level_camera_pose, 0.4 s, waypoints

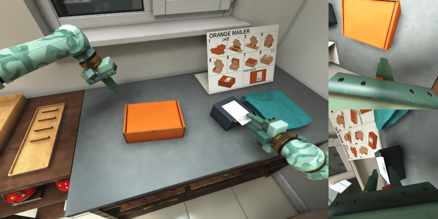R 332 446 345, -26 32 91, 13 95 -30, 31. L -193 377 445, 37 93 4, -92 37 -11, 0. Base. Head 2 48. Camera 1290, 0 74 67, 100 0 0
R583611336474532591513595470031 L452594361537593504408537489000 B500500500 E500500

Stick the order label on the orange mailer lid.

R583611336474532591513595470006
